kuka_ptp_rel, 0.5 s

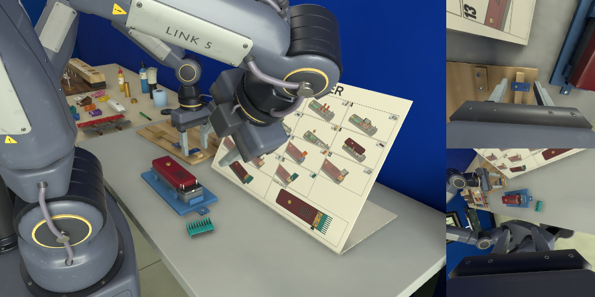R joints 15 -8 -15 112 20 89 -33, 282 -262 241, 0 71 -71, 0 -71 -71, 46. L joints -9 38 5 104 -32 48 132, 454 127 33, 0 1 -100, -99 -10 0, 56. Torso joints 533. Base. Camera 17 -665 469, 50 74 -44, 82 -57 -3

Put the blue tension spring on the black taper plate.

L: PTP_REL {A1 0.49, A2 0.42, A3 0.04, A4 0.01, A5 0.22, A6 -0.64, A7 -0.43}
L: GRIP(33.2)
